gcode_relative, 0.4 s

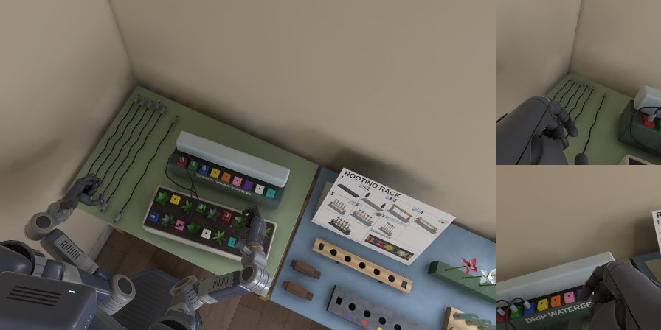R 477 -222 301, 27 73 -63, 94 -35 0, 13, tips 17 27 106, 17 67 108, 7 44 74, -10 41 66, -22 39 60. L 383 229 227, 46 -58 -67, -77 -64 2, 12, tips 17 -28 106, 17 -66 108, 6 -43 74, -10 -40 66, -21 -39 60. Base. Camera 200 -272 1477, 36 7 -93, 40 -91 8

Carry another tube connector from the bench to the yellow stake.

T2 G91 G1 X-3.9 Y17.0 Z-26.6 A5.1 B8.4 C10.0 S12.4
